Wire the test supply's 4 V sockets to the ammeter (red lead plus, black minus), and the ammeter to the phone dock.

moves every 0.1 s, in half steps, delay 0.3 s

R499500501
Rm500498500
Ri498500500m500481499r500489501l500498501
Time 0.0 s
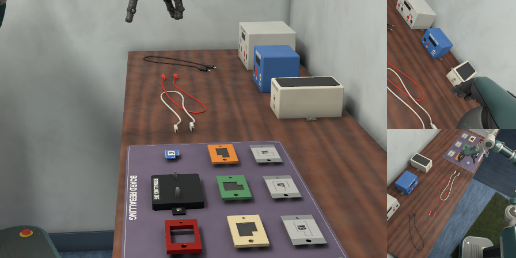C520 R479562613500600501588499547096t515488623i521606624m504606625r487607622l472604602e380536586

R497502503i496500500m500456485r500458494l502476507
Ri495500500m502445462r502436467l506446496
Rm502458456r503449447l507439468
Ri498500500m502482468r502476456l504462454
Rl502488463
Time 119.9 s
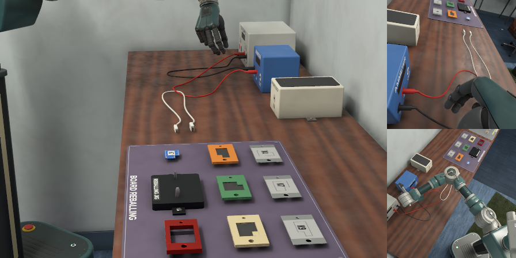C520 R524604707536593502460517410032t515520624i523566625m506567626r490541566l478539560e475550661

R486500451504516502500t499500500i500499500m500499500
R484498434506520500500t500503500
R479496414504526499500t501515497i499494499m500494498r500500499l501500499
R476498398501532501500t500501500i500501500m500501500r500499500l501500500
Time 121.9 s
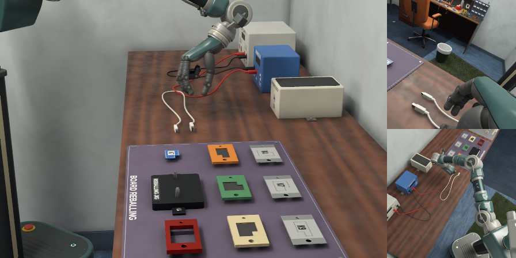C520 R505612614497595470402492482020t515530625i524565625m506564625r490540566l479539560e456532638

hold
hold
R495508494
R495518486499500499500
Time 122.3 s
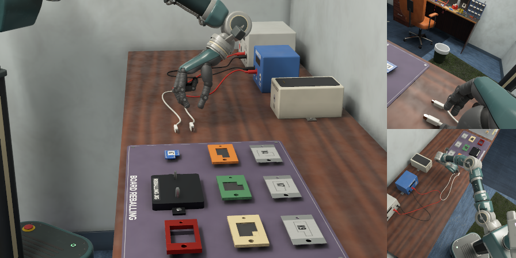C520 R503616608496595470402491484020t515530625i524565625m506564625r490540566l479539560e457534638

R494526481
R495528483
R495528488
R495524494
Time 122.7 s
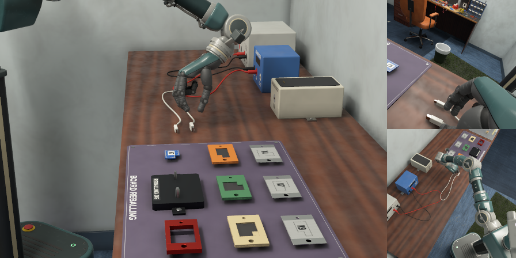C520 R503619605497595470402491484020t515530625i524565625m506564625r490540566l479539560e458535639

R496518498
R497512500
R494506500
hold
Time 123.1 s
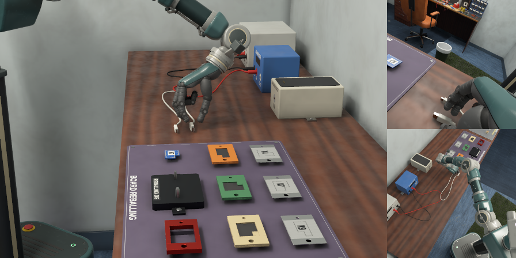C520 R503625604497595470402491484020t515530625i524565625m506564625r490540566l479539560e460538640

hold
Rt500505499i500497500m500498500
Rt500508499i500495500m500496500
Ri500495500m500496500
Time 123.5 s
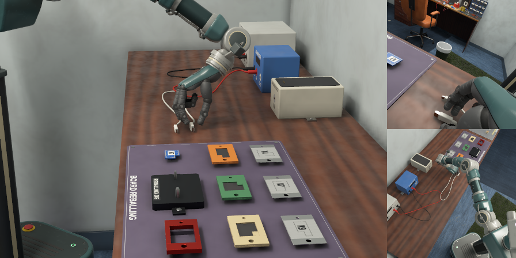C520 R503625603497595470402491484020t515530625i524565625m506564625r490540566l479539560e460538640

Ri500495500m500495500
Rt500503500i500495500m500495500
Ri500495500m500495500
Rt500503500i500494500m500495500
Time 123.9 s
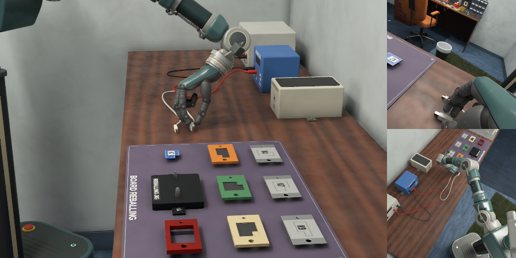C520 R503625603497595470402491484008t515537624i524559625m506559625r490540566l479539560e460538640

Rt500498500i500494500m500501500
Rt500503499i500498499m500499499
Rt500507497i499499498m500497498r500500498l500500498
Rt500507498r500500497
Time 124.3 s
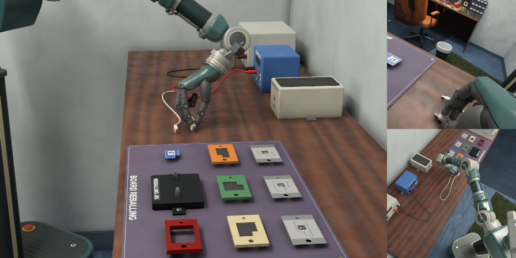C520 R503625603497595470402491484002t515538624i524553626m506555626r490540566l479539560e460538640

Rt500506498i499499499m500497499l501500497
Rt500504499r500500497
Ri500498500r500500497l501501498
Rl500500498
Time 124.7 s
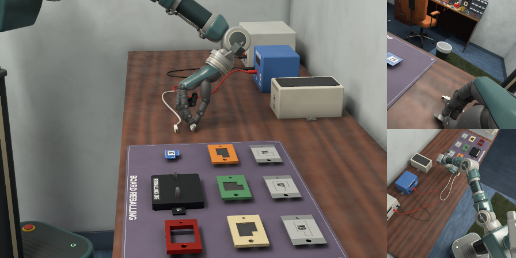C520 R503625603497595470402491484000t516542623i523553624m506554624r490540563l479539557e460538640

Rt500504499m500497499r500500497l500500498
Rl500500498
Rr500501498l500501498
R496502501t500505499i499498499r500501498
Rt500506498i499497499m499497499l500501499
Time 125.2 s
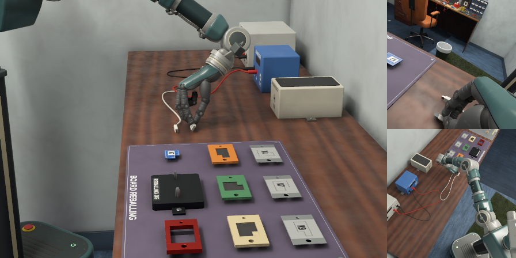C520 R503625603497595470402491484000t516542623i523552625m506554625r490540560l479540554e460538640

Rt501507498r500501498l500501499
Rt500505498
Rt500506498i500496499m500496498
Rt500503499i500498499m500498499r500500501
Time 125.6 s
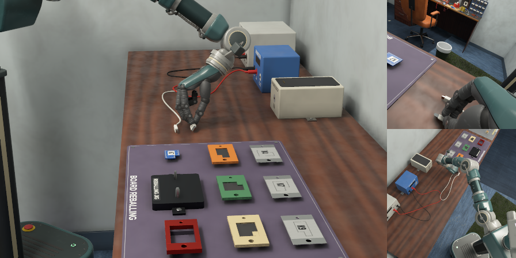C520 R503625603497595470402491484000t515543623i523552625m506554625r490541558l478541553e460538640

Rt500501500i500501500m500501500
Rt500499500
Rt500498500i500502500m500502500
Rt500497500i500502500m500502500
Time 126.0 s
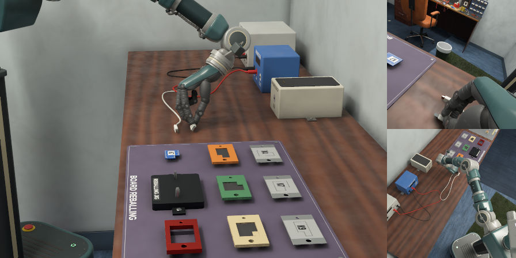C520 R503625603497595470402491484000t515542623i524552625m506553625r490542558l478541552e460538640

Rt500496500i500503500m500503500
Rt499488500i500510500m500509500r500500502l500498502
Rt499486500i500510500m500509500l500499503
Rt499489501r500497504l501497504
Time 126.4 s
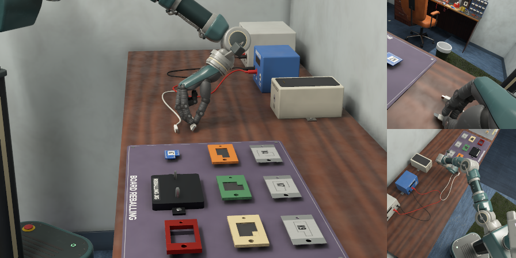C520 R503625604497595470402491484000t516541623i523554625m506556625r490542558l478541552e460538640

Rt500496501r500498504l501498503
Rt500500501l501499503
Rr500500502
Rr500500502
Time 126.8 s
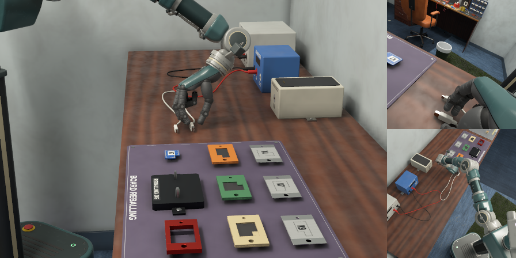C520 R503625604497595470402491484023t515527624i523565625m506565625r490539562l479538556e460539640

Rl500500501
Rl500500501
Rr500501501l500500501
hold
R493502501t500503499
R490508501500502500500t501508498i500498499m500498499r500500499l500501499
R489510499t500502499i500501500m501500500r499500500l500501500
R492510500t501506499i500498500m500497500r500500499l500500499
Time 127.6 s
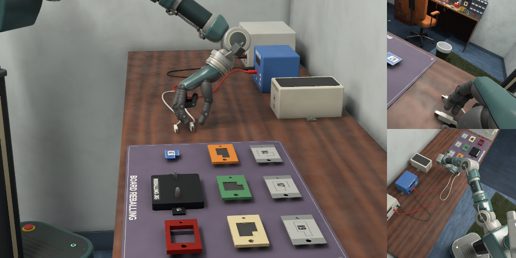C520 R503625604497595470402491484022t515528624i523565625m506565625r491540566l479539559e460538640

Rt501509498i499496500m500495499r500500497l500500497
Rt501512497i499494499m500494498l501500497
Rt499496502i500501501m500500501r500500502l500500502
Rt499491503i501503501m500503502
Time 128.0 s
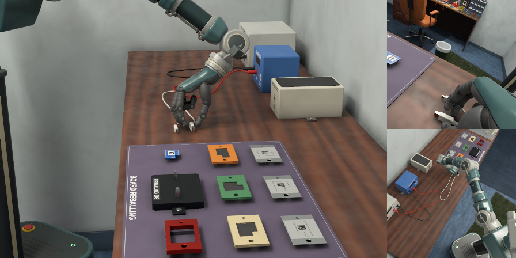C520 R502627603496595470402491484012t516536623i523563625m506562624r490540564l478539558e461539641

Rt500498501i501500500m500500501r500500502l500500502
Rt501509497i500494498m500495498r500501498l500501498
Rt500502500i500498500m500498500r500500501l501500500
Rt499501501i500498501m500496501r500500501
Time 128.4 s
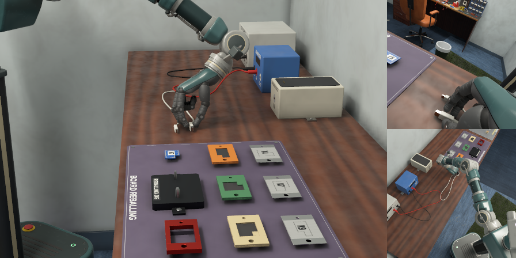C520 R502627603496595470402491484015t515533624i523563625m506562625r490540566l478539559e461539641

Rt499498501i500502501m500501501
Rt500507498i499497499m500496498r500500498l500500499
Rt501514495i499493497m500493496r500500497l500500497
Rt501514495i499492498m500492497
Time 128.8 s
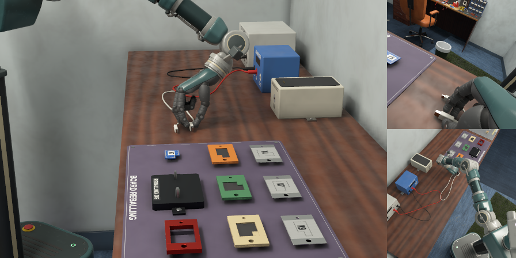C520 R502627603496595470402491484008t515537624i524560625m506559626r490540566l479539559e461539641

Rr500500497l501500497
Rr500500497
Rl501501498
Rm499494497r500500497l500500498
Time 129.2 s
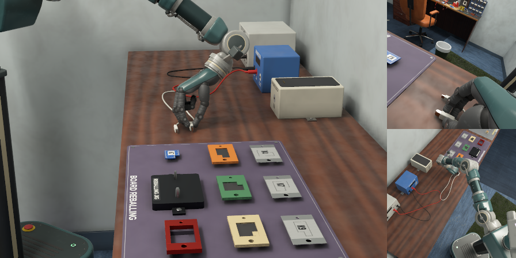C520 R502627603496595470402491484004t515539623i523558625m507557625r491540563l479539556e461539641

hold
R494498503r499501497l500500498
R497478508
R499454514500498497500
R501442534504486486500r500501499l500501499e463462474
